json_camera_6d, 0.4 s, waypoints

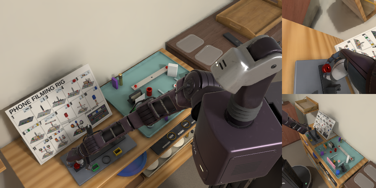R -284 316 1246, 2 64 77, -99 -7 8, 10, tips 8 23 105, 19 55 106, 6 38 58, -8 35 52, -18 35 47. Base. Camera 1184, -1 -65 -76
{"arm": {"position": [-0.284, 0.316, 1.246], "rotation": [-0.100, 0.763, -0.639, -0.995, -0.065, 0.078], "gripper": 0.010, "thumb": [0.008, 0.023, 0.105], "index": [0.019, 0.055, 0.106], "middle": [0.006, 0.038, 0.058], "ring": [-0.008, 0.035, 0.052], "little": [-0.018, 0.035, 0.047]}, "base": [0.000, 0.000, 0.000]}

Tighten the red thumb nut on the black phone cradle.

{"arm": {"position": [-0.284, 0.316, 1.246], "rotation": [-0.101, 0.763, -0.638, -0.995, -0.065, 0.080], "gripper": 0.000, "thumb": [0.017, 0.023, 0.105], "index": [0.013, 0.056, 0.105], "middle": [0.006, 0.038, 0.058], "ring": [-0.008, 0.035, 0.051], "little": [-0.018, 0.035, 0.047]}, "base": [0.000, 0.000, 0.000]}
